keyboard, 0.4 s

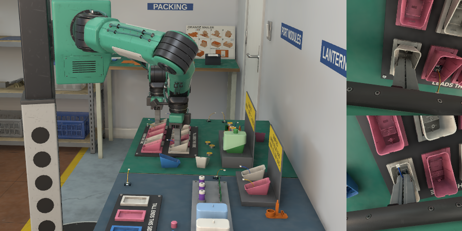R 20 544 1579, 0 100 1, 16 -1 99, 0. L -61 550 1854, -1 100 0, -6 0 -100, 0. Base. Camera 1382, 0 27 96, 100 -1 0

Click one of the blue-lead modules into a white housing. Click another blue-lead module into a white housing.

R> x1 L> d1 r14 x1
